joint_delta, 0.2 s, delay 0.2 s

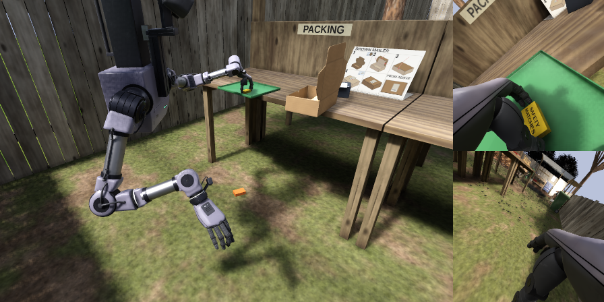R joints -21 26 129 -8 -80 58, 361 -407 648, 7 1 -100, 74 -68 5, 96, tips 15 -12 123, 26 105 124, 5 106 125, -16 106 122, -40 102 103. L joints 16 71 93 44 -82 47, 473 688 869, -2 2 -100, -69 -72 0, 70, tips 15 -4 124, 24 -87 126, 5 -90 125, -11 -40 66, -27 -38 60. Torso joints 232. Base. Camera 447 -1046 1332, -6 88 -48, 100 6 -3

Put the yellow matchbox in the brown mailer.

R494513503506500510500t500500500 L496494497508489496475t500491500i500506499m500508500r500500500l500500500 B500500500
